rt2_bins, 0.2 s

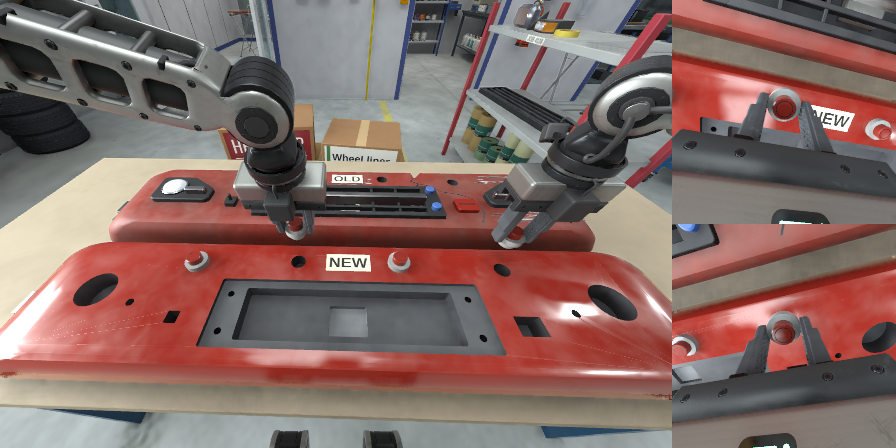R 379 -293 68, 6 0 -100, -3 -100 0, 37. L 396 69 71, 22 -1 -98, -3 -100 0, 37. Base. Head 0 45. Camera 121 0 349, 71 0 -71, 0 -100 0

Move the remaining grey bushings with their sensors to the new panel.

0 112 128 113 128 128 128 191 112 128 113 128 128 128 192 128 128 128 128 128
